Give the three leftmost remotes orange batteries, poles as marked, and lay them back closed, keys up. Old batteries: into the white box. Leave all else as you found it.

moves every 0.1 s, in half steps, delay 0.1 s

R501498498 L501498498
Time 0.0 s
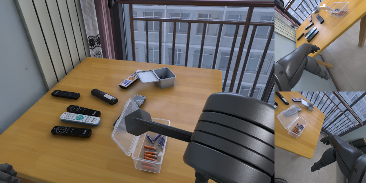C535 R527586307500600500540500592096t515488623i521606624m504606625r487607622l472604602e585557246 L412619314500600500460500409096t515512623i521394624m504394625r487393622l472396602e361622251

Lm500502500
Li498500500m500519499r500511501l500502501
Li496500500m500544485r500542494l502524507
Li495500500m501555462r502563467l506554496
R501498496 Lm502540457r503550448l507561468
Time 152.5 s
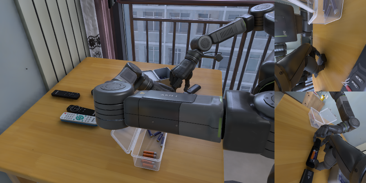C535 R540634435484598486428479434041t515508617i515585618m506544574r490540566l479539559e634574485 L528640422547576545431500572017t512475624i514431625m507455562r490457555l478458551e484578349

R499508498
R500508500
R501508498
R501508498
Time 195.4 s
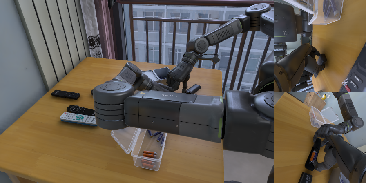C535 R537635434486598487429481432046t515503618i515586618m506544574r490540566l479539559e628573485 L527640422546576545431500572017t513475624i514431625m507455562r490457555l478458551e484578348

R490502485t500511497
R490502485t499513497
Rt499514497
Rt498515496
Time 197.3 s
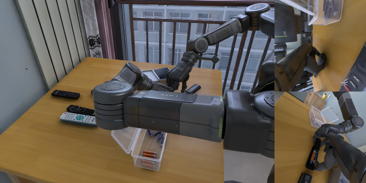C535 R537635434486598488429482432044t514505617i515586618m506544574r490540566l479539559e628573485 L527640421546576545431500572017t514474624i514430625m507455562r490457555l478458551e483578348

R492492483t501517494
R492490483
R492490483
R492490485
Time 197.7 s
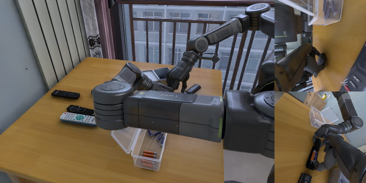C535 R537635434486598487429481432044t514506617i515586618m506544574r490540566l479539559e628573485 L527640421546576545431500572017t514474624i514430625m507455562r490457555l478458551e483578348

R492490485t501517495
R492488485
hold
R494498486t502516496
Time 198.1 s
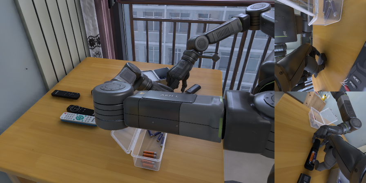C535 R537633434486598487429481432042t514507617i515586618m506544574r490540566l479539559e629572485 L527640421546577545431499572017t514474624i514430625m507455562r490457555l478458551e483578348

hold
hold
Rt502514497
hold
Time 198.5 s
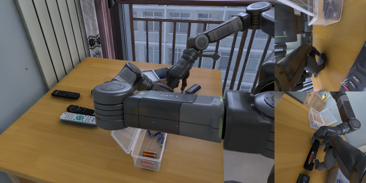C535 R537632434486598487429481432041t514509616i515586618m506544574r490540566l479539559e629572485 L527640421546577545431500572017t514474624i514430625m507455562r490457555l478458551e483578348

Rt503514497
hold
Rt503513498
hold
hold
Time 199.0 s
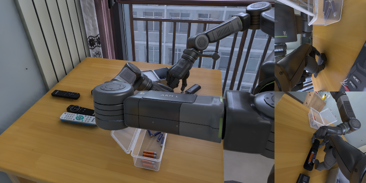C535 R536632434486598487429481432041t515509616i515586618m506544574r490540566l479539559e628572485 L527640421546577545431500572017t514474624i514430625m507455562r490457555l478458551e483578348

R497504489
R499504489t503514499
R500506492
R502504494t503513499
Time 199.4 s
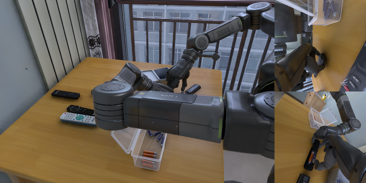C535 R537632433486598487429481432042t515508617i515586618m506544574r490540566l479539559e629572485 L527640421546576545431500572017t514474624i514430625m507455562r490457555l478458551e483578348

R503502497
R503502497
R504502499
R507500504t499495501
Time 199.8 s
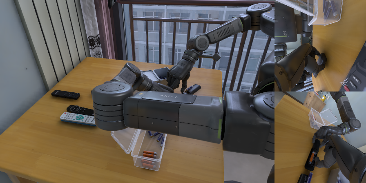C535 R537633433485598486429480432030t517519616i515586618m506544574r490540566l479539559e630573485 L527640421546576545431499572017t513474624i514430625m507455562r490457555l478458551e483578348

R509498507t498489502
R509500507t498489501
R509500507
R511500507e508496500
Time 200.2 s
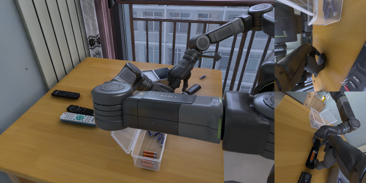C535 R538633434485598486429479432040t516510617i515586618m506544574r490540566l479539559e632574486 L527640421546576545431499572017t513474624i514430625m507455562r490457555l478458551e483578348

R512498509e513496499
R515498512e515496500
R512490509e513498499
R505484504e506498500
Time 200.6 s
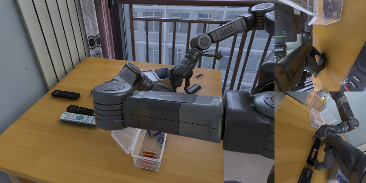C535 R541633437485598486429479432041t515508617i515586618m506544574r490540566l479539559e634573485 L527640422547576545431499572017t513474624i514430625m507455562r490457555l478458551e484578348

R500484500e500496500
hold
hold
hold
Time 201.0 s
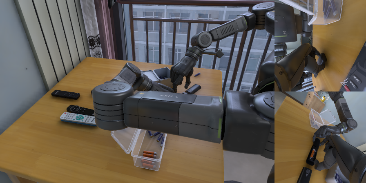C535 R541631437485598486429479432041t515508617i515586618m506544574r490540566l479539559e635572486 L527640422547576545431500572017t513474623i514430625m507455562r490457555l478458551e484578348

hold
hold
hold
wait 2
R521488531506474502500t500505493i501494492
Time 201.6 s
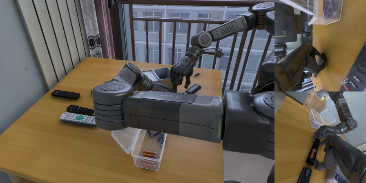C535 R541631437485598486429479432041t515508617i515586618m506544574r490540566l479539559e635572486 L527640422547576545431500572017t513474623i514430625m507455562r490457555l478458551e484578348

R538478558510448503500t501511489i502488490
R548470573511436505500t501512491i501488492
R549470571511436507500t501510495i501490497e502496501
R546474567509440507500t501509499i501491500e496492501
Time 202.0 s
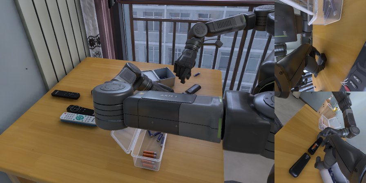C535 R549626450487598488461484409022t516521607i517572608m506544574r490540566l479539559e638574485 L527640422547576545431500572017t513474623i514430625m507455562r490457555l478458551e484578348

R545480564509442507500t501509500i501492500e487494501
R540490559507446506500e485498500
R537498554506452508500i501496500e485498500
R532504548504456507500t500498499i501496498
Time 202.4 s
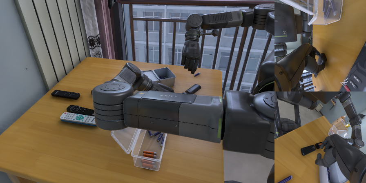C535 R556624460486598488494487401009t517529607i518564608m506544574r490540566l479539559e637573486 L527640422546576545431500572017t513474623i514430625m507455562r490457555l478458551e484578348

R532510544505460505500t500507496i502487494m500500498r500500498l500500499
R528514541505464505500t500501500i500499500m499500500r500500501l500500501
R527516538503466505500t500502501i499502502m500500501r500500501
R525518538502466507500i499506503m500500501r500500501l501500501
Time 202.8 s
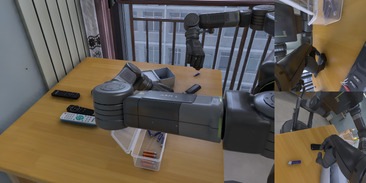C535 R562626469485598487522490403003t517533605i519558606m506544574r490540566l478539559e635574485 L527640422547576545431500572017t513474623i514430625m507455562r490457555l478458551e484578348

R527518538502466507500
R527516538502466507500
R527516538503466505500
R527518538500466506500e485498500
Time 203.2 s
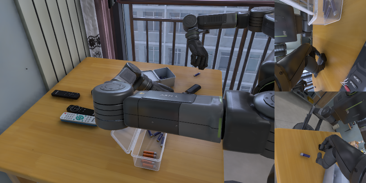C535 R568630478484597484548493412005t517532607i518562608m506544574r490540566l479539560e633576485 L527640422547576545431500572017t513474623i514430625m507455562r490457555l478458551e484578348

R525516536500468506500
R516508523501478504500
R506502508
hold
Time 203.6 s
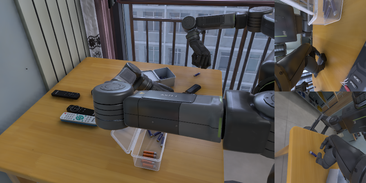C535 R571633483484597481561495421005t517532607i518562608m506544574r490540566l479539560e631576485 L527640422547576545431500572017t513474623i514430625m507455562r490457555l478458551e484578348

hold
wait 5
R500512500
R498524501
R496530501
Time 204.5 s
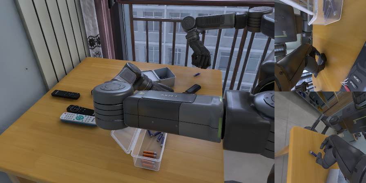C535 R571634483484597481561495421005t517532607i518562608m506544574r490540566l479539560e631577485 L527640422546576545431500572017t513474623i514430625m507455562r490457555l478458551e484578348

R496528499
R498524499
R500518500
R502516499
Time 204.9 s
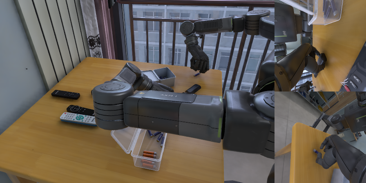C535 R570640483484597481561495421005t517532607i518562608m506544574r490540566l479539560e629579485 L527640422547576545431500572017t513474623i514430625m507455562r490457555l478458551e484578348

R502514499
R501514498
R500514500
hold
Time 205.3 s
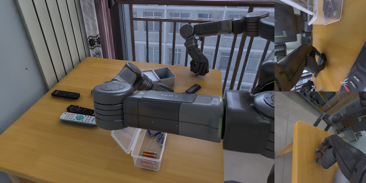C535 R570643483484597481561495421005t517532607i518562608m506544574r490540566l479539560e629581485 L527640422547576545431500572017t513474623i514430625m507455562r490457555l478458551e484578348

Rt500503500i500497500
Rt500505500i500495500
hold
Ri500495500
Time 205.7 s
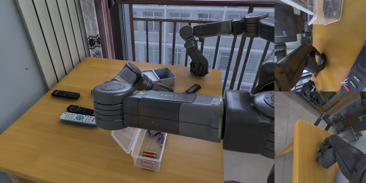C535 R570644483484597481561495421002t517535606i518560608m506543574r490540566l479539560e629581485 L527640422547576545431500572017t513474623i514430625m507455562r490457555l478458551e484578348

Rt500498499i500499499
Rt501500498i501497498m500500498r500500498l500500498
Rt501501498m500500497r500500497l500500497
Rt501503499i501497499m500500497r500500497
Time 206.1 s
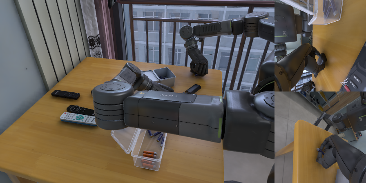C535 R570644483484597481561495421001t517535606i519557607m506543574r490540566l479539559e629581485 L527640422547576545431500572017t513474623i514430625m507455562r490457555l478458551e484578348

Rm500500497r500500497l501500497
Rm500500497r500500497
Rt500501500i500498500m500500497r500500497l500501498
Rr500501498
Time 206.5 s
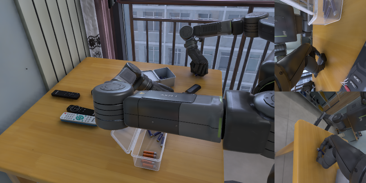C535 R570644483484597481561495421000t518536605i519557607m506544569r490540562l479539556e629581485 L527640422547576545431500572017t513474623i514430625m507455562r490457555l478458551e484578348

R501496498
R501490498
R502484501
R502482501t500503499i500498499
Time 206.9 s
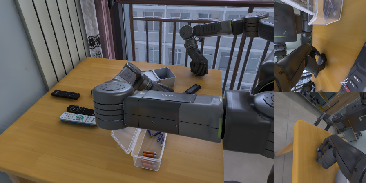C535 R570643483484597481561495421000t518535606i519556608m506544568r490541560l479540555e629581485 L527640422547576545431500572017t513474623i514430625m507455562r490457555l478458551e484578348

R502474501
R501462498e501480502
R501450498
R501442498
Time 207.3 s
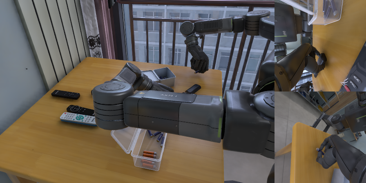C535 R570637483484597481561495421000t518535606i519556608m506543568r490541560l479540555e630577485 L527640422547576545431500572017t513474623i514430625m507455562r490457555l478458551e484578348

R500450500
R502472501
R502492501
hold
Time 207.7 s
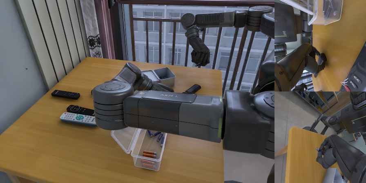C535 R570629483484597481561495421000t518535606i519556608m506544568r490541560l479540555e631575485 L527640422547576545431500572017t513474623i514430625m507455562r490457555l478458551e484578348

hold
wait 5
R461492485501510498500t501504498i501495497
R418484473501522498500t501505498m500501498r500501498l500501498e437496495
R394480465501526498500t500506498i501494497m500500497e422494491
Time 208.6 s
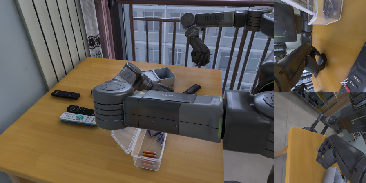C535 R568629483484597481559495420000t518535606i519556608m506544568r490541560l479540555e629575485 L527640422546576545431500572017t513474623i514430625m507455562r490457555l478458551e484578348

R396480465501526498500m500500497r500501498l500501498e423494487
R397480466501526498500t500507497i501493496m500501498r500501498l500501498e422496483
R399480468501528498500t501508496i502492495m500501498e423496477
R399480468501528498500t501509495i502491494e421496472
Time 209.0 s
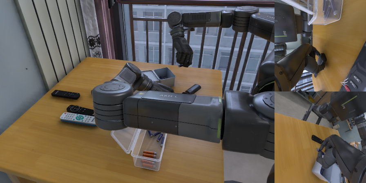C535 R546625476483597485543493410000t517536606i518556608m506544564r490542557l478541552e613574483 L527640422547576545431500572017t513474623i514430625m507455562r490457555l478458551e484578348

R407482468501526498500t501511494i502490493r499501499e425494471
R439488479500516500500i502489493
Rt501512494
Rt501510495i502490494
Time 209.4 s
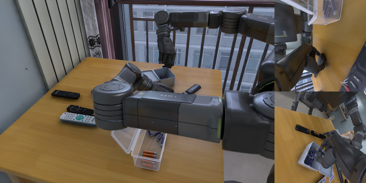C535 R527622470483598488527493404000t518536606i519556608m506545563r490543556l478542551e598573477 L527640422547576545431500572017t513474623i514430625m507455562r490457555l478458551e484578348

Rt501506497i501493496
Rt500505498i500494497
R502500499t501505498
R502502499
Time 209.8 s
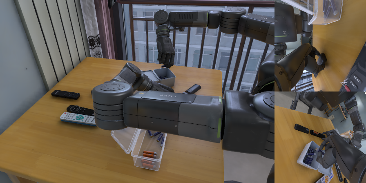C535 R528622470482598488527493404000t518536607i519556608m506545563r490543556l478542551e599573477 L527640422547576545431500572017t513474623i514430625m507455562r490457555l478458551e484578348

R502518501t501505497
R502534501 Lt508461483
R502544501
R502538499
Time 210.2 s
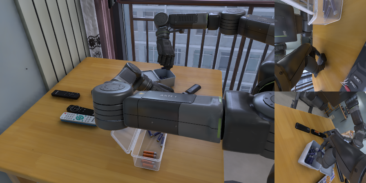C535 R528625470482598488527493404000t518535607i519556608m506545563r490543556l478542551e598575477 L527640422547576545431500572017t513474623i514430625m507455562r490457555l478458551e484578348

R502522501
Rt500504498i501496498
Rt500501499i500499499
R502498499t500499500i500501500
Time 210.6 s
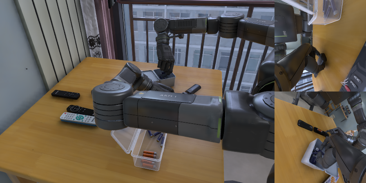C535 R528631470482598488527493404000t518535607i519556608m506545563r490543556l478542551e598578477 L527640422547576545431500572017t513474624i514430625m507455562r490457555l478458551e484578348

Rt500498500
Rt500498500i500502500
Rt500493500i499508500m500499505r500498503l501498502
Rt500495500i499508500m500498507r500499503l500499503
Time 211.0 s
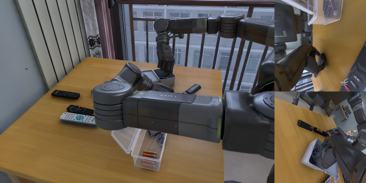C535 R528631470482598488527493404002t518534607i519557608m506545563r490543556l478542551e598578477 L527640422547576545431499572017t513474624i514430625m507455562r490457555l478458551e484578348

Rm500498507r500498506l501498506
Rm500500506r500499504l500499504
Rm500501504
Rm500501503r500500502l500500502
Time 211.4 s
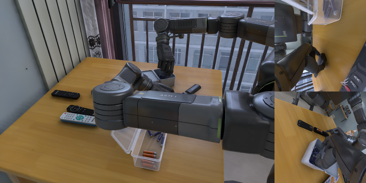C535 R528631470482598488527493404010t518529606i518565608m506543571r490541562l478539556e598578477 L527640422547576545431499572017t513474624i514430625m507455562r490457555l478458551e484578348

Rr500500502l501499502
Rr500500502l501500502
Rr500500502
hold
Rl500500501
R500478500r500499501
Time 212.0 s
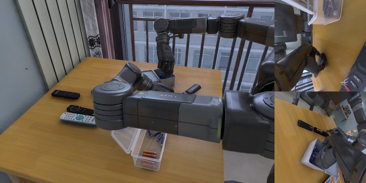C535 R528631470482598488527493404010t518529606i518565608m506543574r490541565l479539559e598578477 L527640422547576545431499572017t513474624i514430625m507455562r490457555l478458551e484578348

R500442500
R501408498t499501499i500499499e499452502
R504394499t500504499i501496498m500500499r500500499l501500499e499444502
R504396495t499502500i500497500m500500501r500501500l501500500e501448498
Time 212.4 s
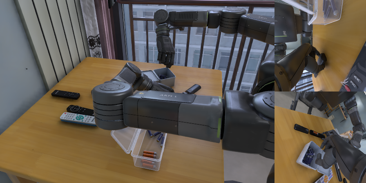C535 R528615470482598488527493404008t518530606i518564607m506543574r490540566l478539560e599569477 L527640422547576545431499572017t513474624i514430625m507455562r490457555l478458551e484578348

R505408483500502500500t500502499i500498499m499500500
R504430462501506498500t501506498i501495498m500500498r500500498l500500498
R509460438501508496500t500499500i500499500m500501500r500499500l500500499
R511486414501510496500t500502499i500496499m500500499r500500499
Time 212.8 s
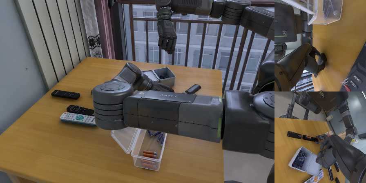C535 R528602465482598489525493403002t518534605i519560606m506543573r490540565l479539559e600564478 L527640422547576545431499572017t513474624i514430625m507455562r490457555l478458551e484578348

R513504400502512499500t499498502i499502502m500500502r500500501l500500501e530496512
R513514392502514499500t500499501e525496509
R514516390501516496500r500500501e511500505
R510518389501516496500
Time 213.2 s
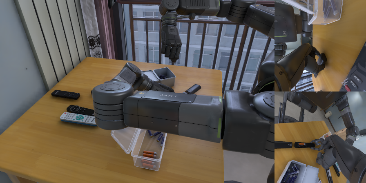C535 R530602444483598493516495401004t517533606i518561608m506543574r490540566l478539559e606562480 L527640422547576545431499572017t513474624i514430625m507455562r490457555l478458551e484578348

R505522391501514496500
R496520393501514498500e476494489
R491522396501514496500e465490484
R485524396501514496500e456492480
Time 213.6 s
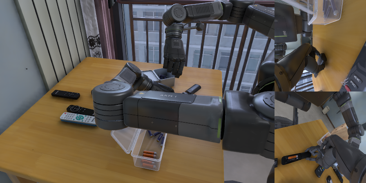C535 R530607420486599496504497400005t518532606i518562608m506543574r490540566l478539559e602561478 L527640422547576545431499572017t513474624i514430625m507455562r490457555l478458551e484578348

R478528401501514496500e445494473
R471528403501514498500e437492464
R464528403501514498500e429494456
R459530406501514498500e425498448
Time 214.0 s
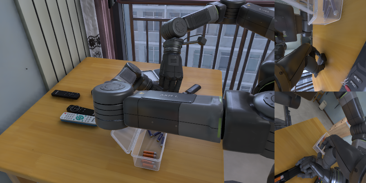C535 R525613399489599498494498400005t518532606i518562608m506543574r490540566l478539559e589560471 L527640422547576545431499572017t513474624i514430625m507455562r490457555l478458551e484578348

R453532408501514498500e425500442
R450532410501514498500e425500434
R448534409501514498500e425504426
R448534411501514498500e431520425
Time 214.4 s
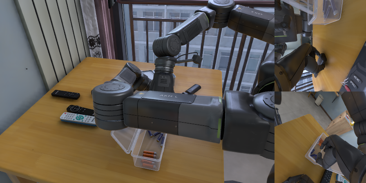C535 R514620380491600500484499401005t518532606i518562608m506543574r490540566l478539559e574559458 L527640422547576545431500572017t513474624i514430625m507455562r490457555l478458551e484578348

R448534411501514498500e436546424
R459526429501512498500e452552439
R479512463e476532466
hold
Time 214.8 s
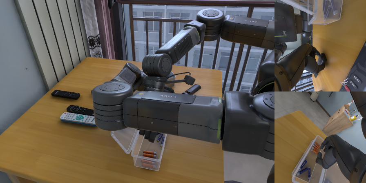C535 R506626366494600502477500403005t518532606i518562608m506543574r490540566l478539559e565566447 L527640422547576545431499572017t513474624i514430625m507455562r490457555l478458551e484578349

hold
hold
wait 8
R503498503
hold
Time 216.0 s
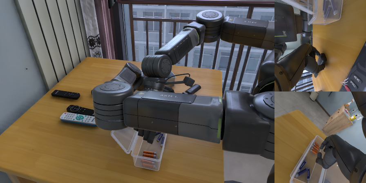C535 R506626366493600502477500403005t518532606i518562608m506543574r490540566l478539559e564567446 L527640422547576545431499572017t513474624i514430625m507455562r490457555l478458551e484578349

hold
hold
R500520500504500516500e502514507
R500544500507500529500e507528512
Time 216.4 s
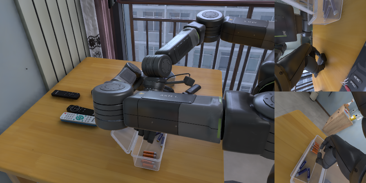C535 R506627366490599503477500403005t518532606i518562608m506543574r490540566l478539559e565568447 L527640422547576545431499572017t513474624i514430625m507455562r490457555l478458551e484578349

R502560499506498531500e509550513
R502556499506498524500e510564509
R502548499e507562504
R501532502e506546502
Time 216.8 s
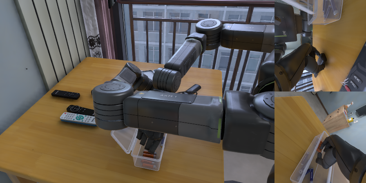C535 R505638366474596506478500402005t518532606i518562608m506543574r490540566l478539559e566576449 L527640422547576545431499572017t513474624i514430625m507455562r490457555l478458551e484578349

R504516509e507530504
R506506514e512524509
R508502517e513520512
R508502517e513520512
